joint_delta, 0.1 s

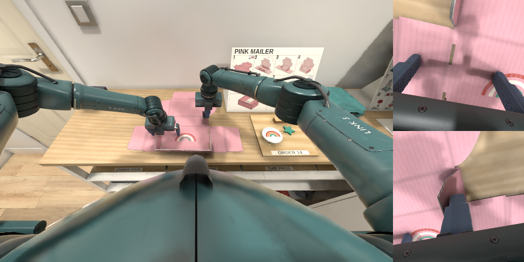R joints 76 5 -95 46 84 -76 44, 578 -52 873, 1 0 -100, -2 -100 0, 0. L joints 87 29 -121 91 -107 53 -110, 498 143 836, 21 -1 -98, -4 -100 0, 110. Torso joints 452. Base. Head 0 53. Camera 101 -1 1372, 61 0 -79, 0 -100 0

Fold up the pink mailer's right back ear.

R480450502425495514476501 L486493495484495489494501 T499 B500500500 E500500
